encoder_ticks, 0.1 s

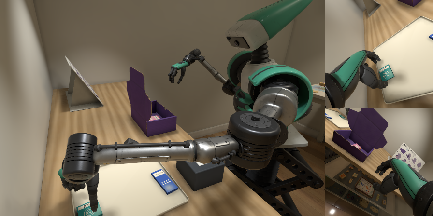R joints 10 52 34 121 91 -84 -23, 448 -331 145, 20 21 -96, 73 63 28, 33, tips 15 23 124, 24 71 126, 6 71 125, -9 40 66, -22 39 60. L joints 99 68 -83 51 122 -76 -69, 578 513 71, 1 -1 -100, -67 74 -2, 71, tips 15 -4 124, 24 -89 125, 6 -90 125, -10 -40 66, -21 -39 60. Torso joints 172. Base. Camera 332 855 475, 15 -91 -39, -99 -17 1
2164,2635,2433,3430,3084,1092,1791,33,15,23,124,24,71,126,6,71,125,-9,40,66,-22,39,60,3170,2816,1103,2627,3432,1184,1265,71,15,-4,124,24,-89,125,6,-90,125,-10,-40,66,-21,-39,60,172,0,0,2048

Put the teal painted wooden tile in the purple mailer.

2163,2634,2435,3430,3085,1091,1790,32,15,23,124,24,71,126,6,71,125,-9,40,66,-21,39,60,3164,2803,1103,2603,3429,1187,1254,71,15,-4,124,24,-89,125,6,-89,125,-10,-40,66,-21,-39,60,172,0,0,2048
